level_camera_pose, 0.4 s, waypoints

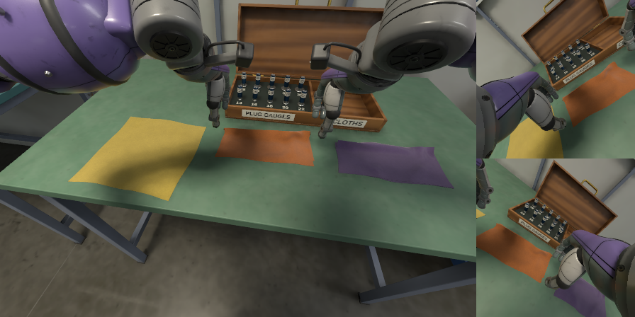R 167 245 315, 0 100 0, 14 0 99, 46, tips 15 16 124, 21 77 125, 4 77 126, -12 78 122. L -40 245 347, 0 100 1, -16 1 -99, 46, tips 15 -16 124, 21 -78 125, 4 -78 125, -12 -78 122. Base. Head 9 49. Camera 388, 0 75 66, 100 0 0
R542561329500600500514500599046t500500500i500500500m500500500r500500500 L490561337500600501484501401046t500500500i500500500m500500500r500500500 B500500500 E500500

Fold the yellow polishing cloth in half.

Rt500500499m500501499 Li499499500r500500499 B499514499
